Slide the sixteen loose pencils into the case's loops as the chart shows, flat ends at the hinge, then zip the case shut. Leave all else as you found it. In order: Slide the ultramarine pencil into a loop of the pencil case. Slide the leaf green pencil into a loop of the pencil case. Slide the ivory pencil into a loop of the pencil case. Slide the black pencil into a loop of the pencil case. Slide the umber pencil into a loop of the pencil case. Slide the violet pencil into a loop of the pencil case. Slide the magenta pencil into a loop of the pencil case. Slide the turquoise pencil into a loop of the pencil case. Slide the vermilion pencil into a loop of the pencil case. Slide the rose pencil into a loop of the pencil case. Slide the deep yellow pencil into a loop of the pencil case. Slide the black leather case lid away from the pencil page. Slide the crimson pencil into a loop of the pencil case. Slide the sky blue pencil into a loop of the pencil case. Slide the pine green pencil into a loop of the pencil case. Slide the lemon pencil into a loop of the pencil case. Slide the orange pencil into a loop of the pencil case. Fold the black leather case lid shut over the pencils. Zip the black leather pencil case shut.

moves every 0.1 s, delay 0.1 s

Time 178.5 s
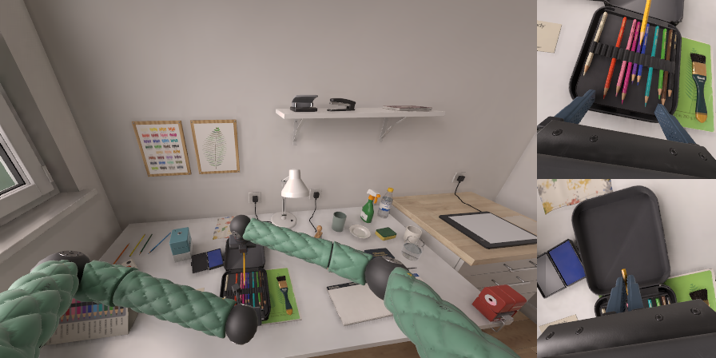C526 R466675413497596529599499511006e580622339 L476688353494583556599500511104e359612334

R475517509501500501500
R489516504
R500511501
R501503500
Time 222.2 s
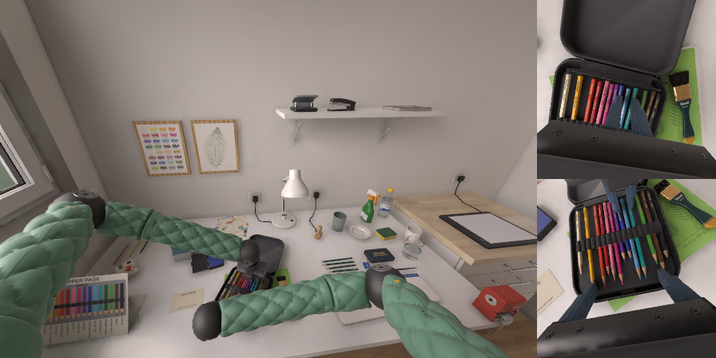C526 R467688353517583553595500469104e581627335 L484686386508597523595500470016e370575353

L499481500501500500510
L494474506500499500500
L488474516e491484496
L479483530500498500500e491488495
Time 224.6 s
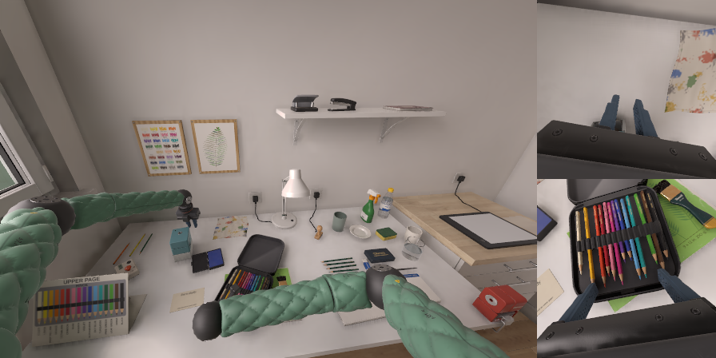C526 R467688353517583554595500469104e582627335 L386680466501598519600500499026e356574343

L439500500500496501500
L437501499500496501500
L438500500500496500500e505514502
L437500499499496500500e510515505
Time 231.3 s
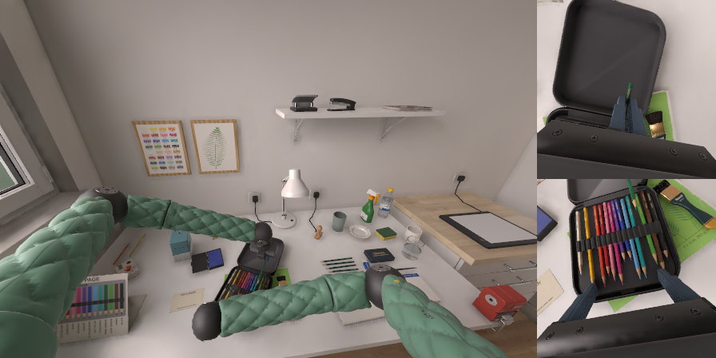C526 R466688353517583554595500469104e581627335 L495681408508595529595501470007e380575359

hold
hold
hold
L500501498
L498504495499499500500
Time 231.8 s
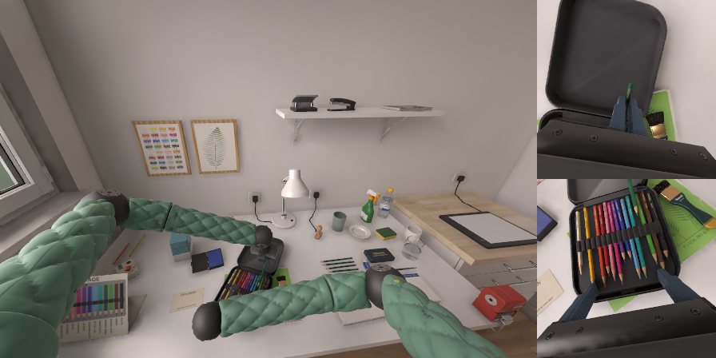C526 R466688353517583554595500469104e581627335 L496683407509595530595500469007e381577359

L497506490
L496505486498500500500
L496503485497500500500
L496501486
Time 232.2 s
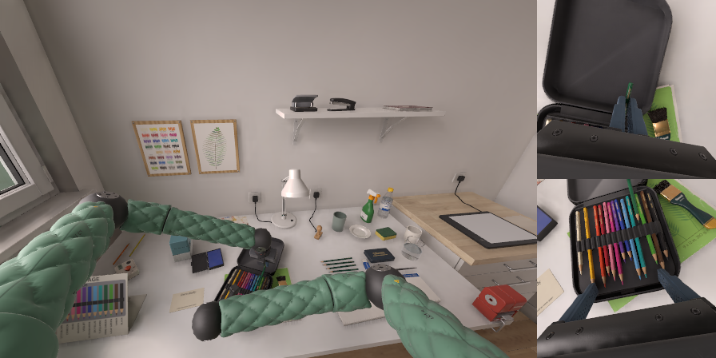C526 R466688353517583554595500469104e581627335 L494686404509596528595500470007e380579358

L497500487499500501500
L497499488
L498499488
L497499488
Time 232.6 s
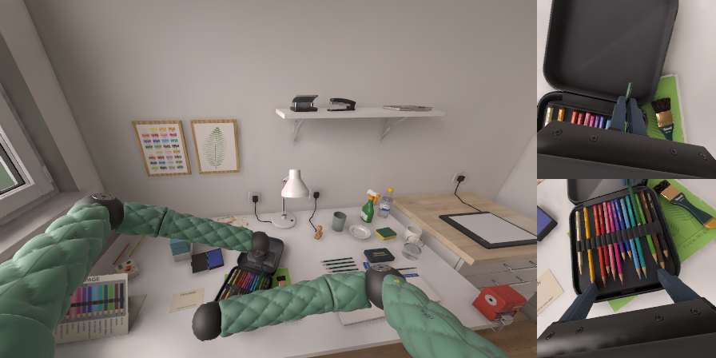C526 R467688353517583554595500469104e581627335 L493686399508596526595500470006e378580357

L497500487
L496500486
L496500486
L497500486
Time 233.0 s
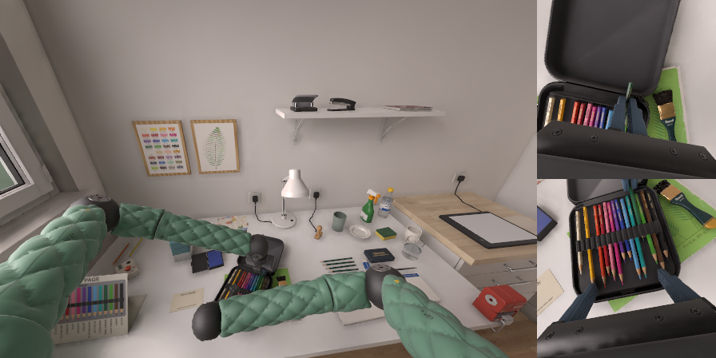C526 R466688353517583554595500469104e581627335 L491686394508596526595500470006e375580355

L497500486
L497500486
L497500486
L497500486499500500500
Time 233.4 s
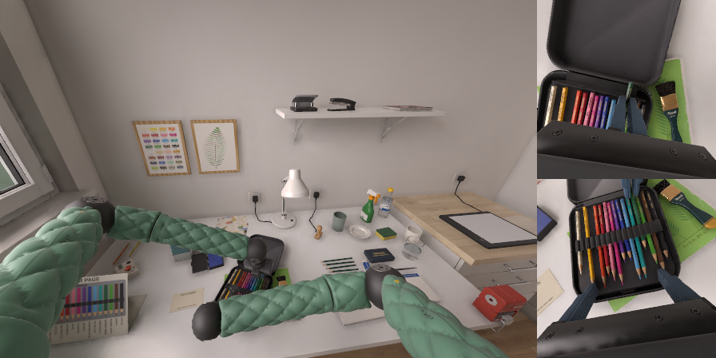C526 R466688353517583554595500469104e581627335 L490686390508596526595500470006e373581354

L497500486
L496499486
L496499486
L497499487
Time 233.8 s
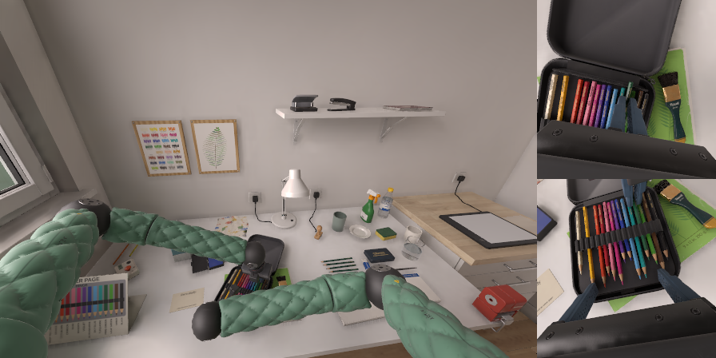C526 R466688353517583553595500469104e581627335 L489686385509596526595499470006e371582352

L498499490
hold
hold
L501498497
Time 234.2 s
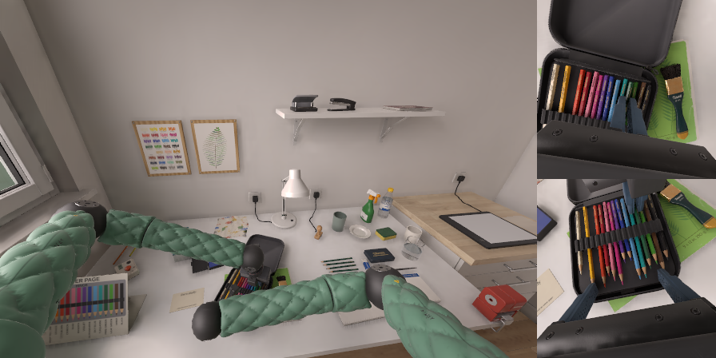C526 R467688353517583553595500469104e581627335 L488687382508596526595499470006e369582352

hold
L501499499
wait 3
L500498500500500500510
hold
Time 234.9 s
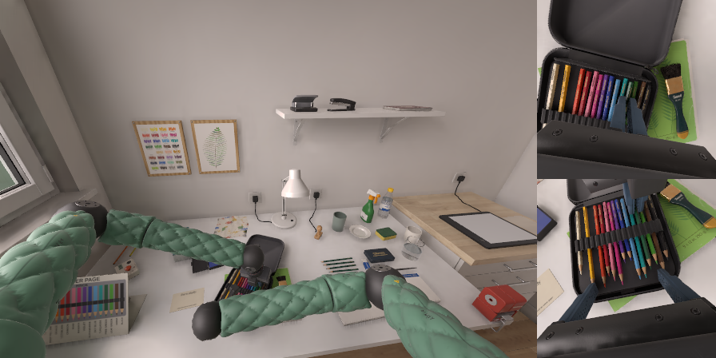C526 R467688353517583553595500469104e581628335 L488687382508596525595500470006e370582352

hold
hold
L501496499
L501488498
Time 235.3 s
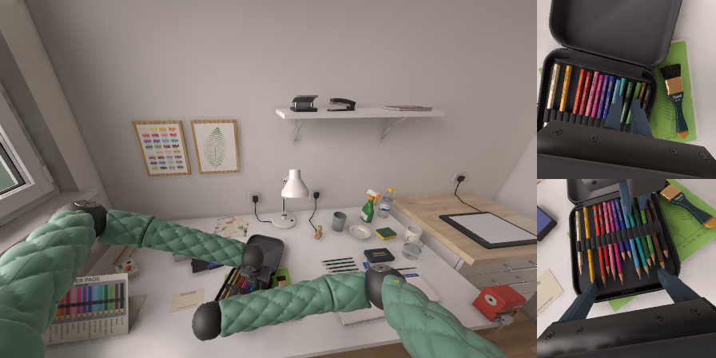C526 R467688353517583553595500469104e581628335 L487687382508596525595499470016e369582352

L497479498500500501510
L487473500499499501500
L473476502498498500500e476483487
L458486503498497500500e466485479
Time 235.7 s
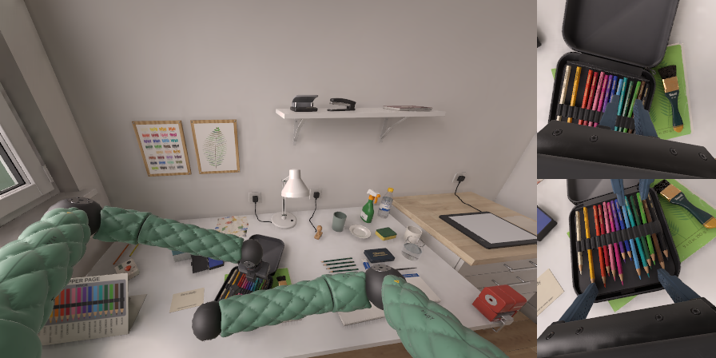C526 R466688353517583553595500469104e581627335 L485679382508597525596500471026e366578350

L445496505498497501500e462490473
L439501506498496501500e459493468
L436501507498496501500e461494466
L436501506497496501500e463494465
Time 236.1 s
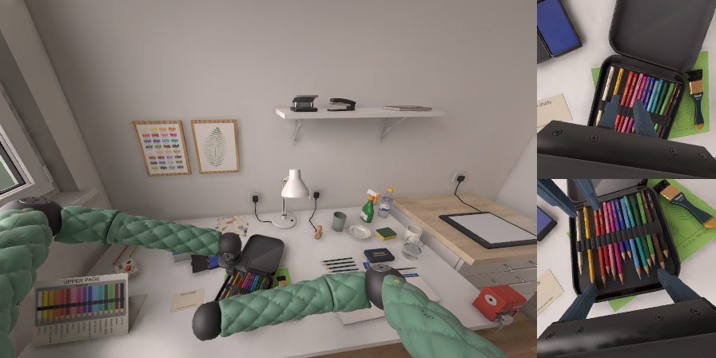C526 R467688353517583554595500469104e581627335 L464676385506597522597500475026e350573339

L438501506497496501500e467495466
L437501507497496501500e470496466
L437502509497496501500e472495467
L438501511498496501500e477497470
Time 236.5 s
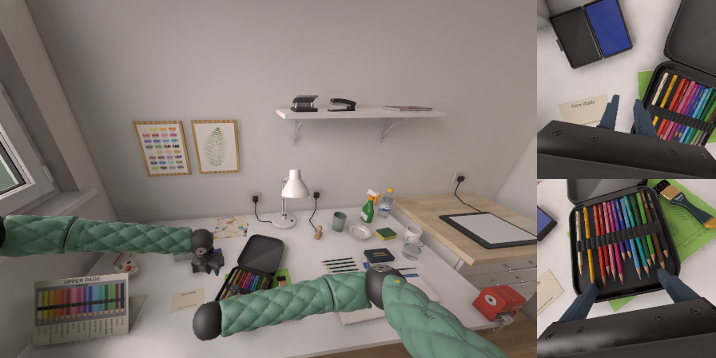C526 R467688353517583553595500469104e582628335 L436678388504598518598499481026e334570323

L438501513498496501500e481498473
L437501515497495501500e484498476
L440501517497495501500e489498483
L439501520497496501500e491498486
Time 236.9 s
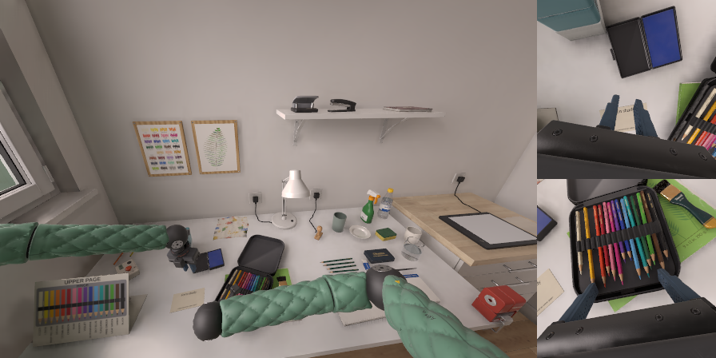C526 R467689354517583554595500469104e582628335 L410679394502599515599500487026e325569310

R503510500 L442500522498496501500e495498492
L441500524498496501500
R502509500 L444501525498496501500
L444501528497496501500
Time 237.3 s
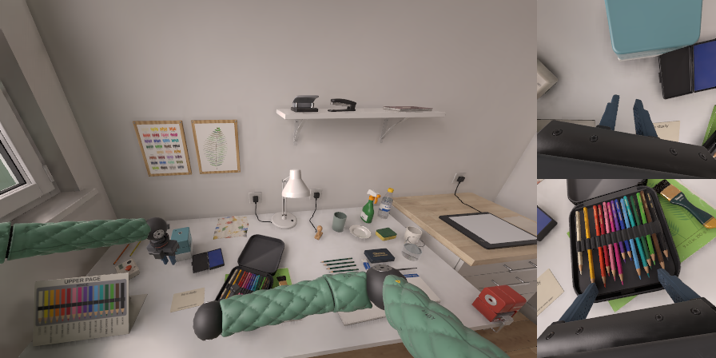C526 R468688354517583554595500469104e583627336 L384679404501599511600500493026e321567304

L445501530497496500500e508503514
L448501531498496500500e511503519
L447500534498496501500
L447500535498496501500
